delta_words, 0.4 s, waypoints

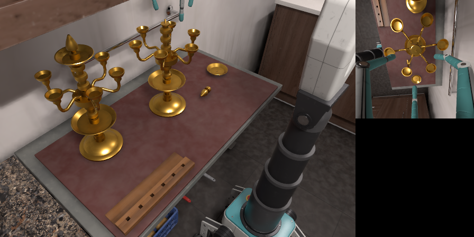R -4 372 899, 0 100 0, -25 0 97, 123, tips 0 -68 199, 59 34 199, -59 34 199. Base. Camera 791, 0 70 71, 100 -1 0

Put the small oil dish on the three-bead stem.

R right 99 down 81 away 101 cw 8 open 1t500500500i500500500m500500500 B500500500
